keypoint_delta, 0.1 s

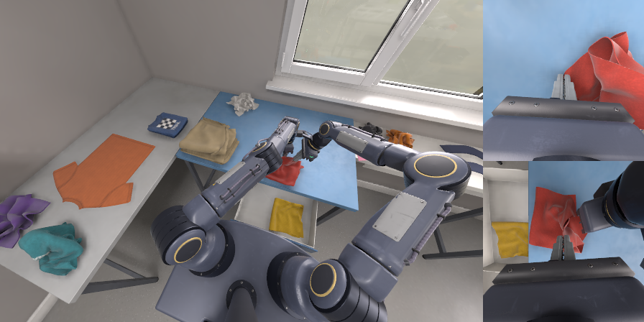R 273 663 460, -34 94 6, 18 0 98, 2. L 250 760 548, 9 99 -10, 2 -10 -99, 2. Base. Camera 1554, 0 83 56, 100 0 0

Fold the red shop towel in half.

R502497499503500504501500496 L496493499503500500502500509 B500500500
